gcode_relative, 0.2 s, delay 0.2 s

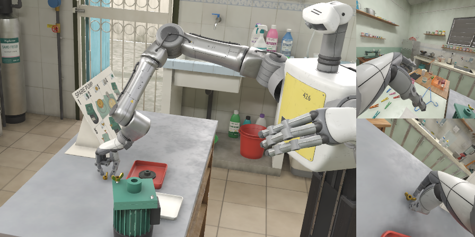R 658 -341 19, -1 0 -100, 86 -51 0, 10, tips 15 32 135, 16 70 136, 7 47 80, -11 43 71. L 434 415 489, 53 -58 -62, -84 -43 -32, 104, tips 9 10 133, 25 -112 135, 7 -113 135, -11 -113 131. Base. Camera 855 1054 818, -29 -88 -38, -96 29 6

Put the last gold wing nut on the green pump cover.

T1 G91 G1 X0.8 Y-0.2 Z0.2 A0.0 B0.0 C0.0 S1.4
T1 M100 (thumb) 0.5 4.5 0.0
T1 M100 (index) 0.6 -3.8 0.1
